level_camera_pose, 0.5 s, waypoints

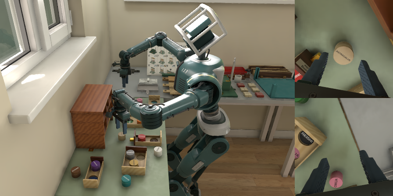R -146 730 1569, -1 100 0, 20 0 98, 56. L -132 783 1095, 1 100 0, -63 1 78, 56. Base. Camera 851, 1 47 88, 100 -1 0
R463682642499600500520500598056 L467696524501600500437501578056 B500500500

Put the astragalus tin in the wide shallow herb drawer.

L467703524500600500437499578056
